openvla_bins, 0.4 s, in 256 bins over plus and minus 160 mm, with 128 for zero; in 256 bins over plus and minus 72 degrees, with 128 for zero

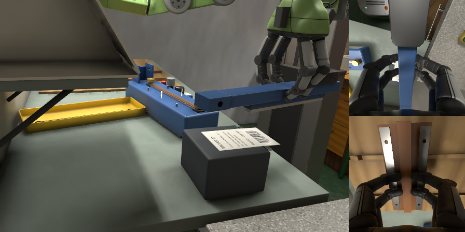R -308 -195 1153, -5 94 35, 95 -7 32, 15, tips 18 -17 130, 18 15 130, -18 15 130, -18 -16 130. L 195 -48 535, -5 94 35, 52 32 -79, 29, tips 18 22 146, 18 -23 146, -18 -23 146, -18 22 146. Base. Camera 292, 5 -94 -35

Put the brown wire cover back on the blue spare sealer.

135 125 116 128 128 128 1 129 130 126 128 126 126 128 126 126 128 131 126 128 128 128 128 128 128 29 128 128 128 128 128 128 128 128 128 128 128 128 128 128 128
